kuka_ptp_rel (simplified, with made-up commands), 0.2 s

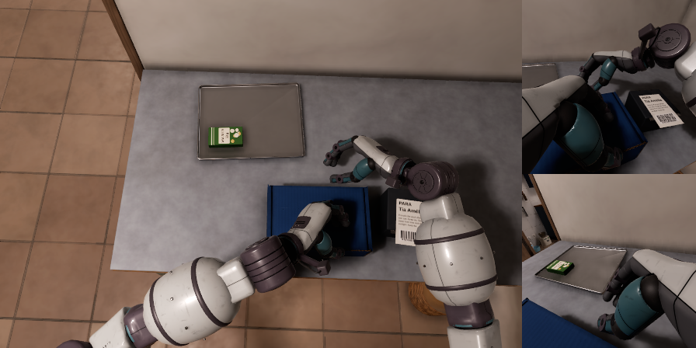R joints 107 30 -50 54 93 -61 10, 1020 -171 75, -13 63 -76, 98 22 1, 24, tips 22 35 154, 30 80 155, 6 80 154. L joints 107 22 -62 94 57 -63 73, 836 -170 117, -10 -62 -78, -99 11 3, 49, tips 21 -24 154, 30 -92 155, 6 -94 155. Torso joints 270. Base. Camera 633 12 1044, 35 0 -94, 3 -100 1

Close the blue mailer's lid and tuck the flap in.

R: PTP_REL {A1 -0.13, A2 3.94, A3 -0.90, A4 7.46, A5 -5.16, A6 3.40, A7 5.31}
R: GRIP(23.1)
R: SET_thumb({thumb_x 0.4, thumb_y 1.1, thumb_z 0.5})
L: PTP_REL {A1 -0.12, A2 1.62, A3 0.57, A4 1.19, A5 -2.98, A6 2.42, A7 -1.84}
L: GRIP(30.3)
L: SET_thumb({thumb_x 0.1, thumb_y -6.9, thumb_z 0.1})
L: SET_index({index_x 0.0, index_y 6.7, index_z 0.0})
L: SET_middle({middle_x 0.0, middle_y 7.0, middle_z 0.2})
